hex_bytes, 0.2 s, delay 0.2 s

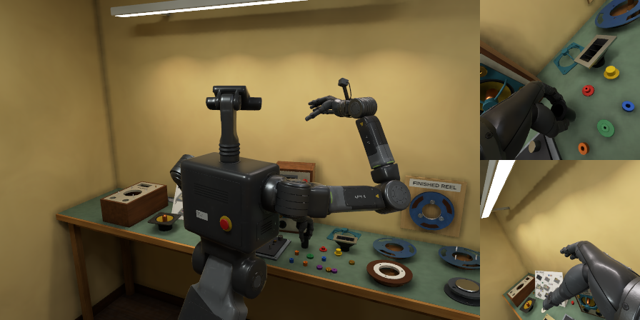R 260 195 1394, -83 39 39, 27 -32 91, 96, tips 15 -12 123, 21 106 124, 4 106 125, -13 107 122, -28 104 102. L 276 782 1518, 0 100 0, -64 0 -77, 26, tips 15 -25 124, 24 -66 125, 6 -66 125, -10 -40 59, -21 -40 53. Base. Camera 836, -1 26 96, 100 2 0

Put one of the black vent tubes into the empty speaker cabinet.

80080080080080080000080080080080080080080080080080080080080080080065B88668E7EE7ED716E087FF7E87FC8008008008008008007F47F87EE7F97F27F5800800800
